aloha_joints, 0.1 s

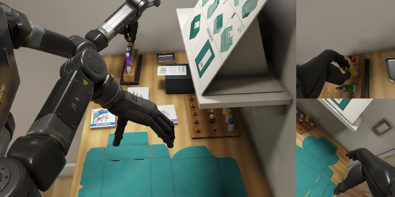R joints 89 60 -78 133 61 -87 72, 408 -199 261, 0 0 -100, 100 0 0, 96, tips 15 -12 123, 21 106 124, 4 106 125, -13 107 122, -28 104 102. L joints 45 29 26 62 -37 -102 67, 421 665 128, 0 0 -100, 44 -90 0, 8, tips 16 -36 123, 24 -59 125, 6 -60 125, -10 -40 61, -21 -39 55. Torso joints 314. Base. Camera 384 -882 807, 5 84 -54, 99 -9 -5
[0.794, 0.503, 0.451, 1.089, -0.637, -1.775, 1.168, 0.09, 0.016, -0.036, 0.123, 0.024, -0.059, 0.125, 0.006, -0.060, 0.125, -0.010, -0.040, 0.061, -0.021, -0.039, 0.055, 1.561, 1.047, -1.362, 2.326, 1.060, -1.513, 1.260, 1.00, 0.015, -0.012, 0.123, 0.021, 0.106, 0.124, 0.004, 0.106, 0.125, -0.013, 0.107, 0.122, -0.028, 0.104, 0.102, 0.314, 0.000, 0.000, 0.000]

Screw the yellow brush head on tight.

[0.789, 0.503, 0.452, 1.095, -0.633, -1.773, 1.160, 0.00, 0.017, -0.052, 0.118, 0.022, -0.051, 0.122, 0.006, -0.051, 0.122, -0.010, -0.040, 0.059, -0.021, -0.040, 0.054, 1.561, 1.047, -1.362, 2.326, 1.060, -1.513, 1.260, 1.00, 0.015, -0.012, 0.123, 0.021, 0.106, 0.124, 0.004, 0.106, 0.125, -0.013, 0.107, 0.122, -0.028, 0.104, 0.102, 0.314, 0.000, 0.000, 0.000]
